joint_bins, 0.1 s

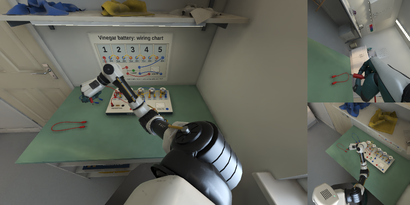R joints 40 19 100 72 -96 -72, 573 -170 1081, 50 26 -82, -9 96 25, 0, tips 18 34 106, 19 54 109, 7 45 62, -10 43 56, -22 42 51. Torso joints 380. Base. Head -52 45. Camera 51 -68 1483, 42 -56 -72, -79 -62 1

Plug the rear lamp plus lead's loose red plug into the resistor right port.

121 131 128 128 135 107 0 128 128 128 128 128 128 128 128 128 128 128 128 128 128 128 128 128 128 128 128 128
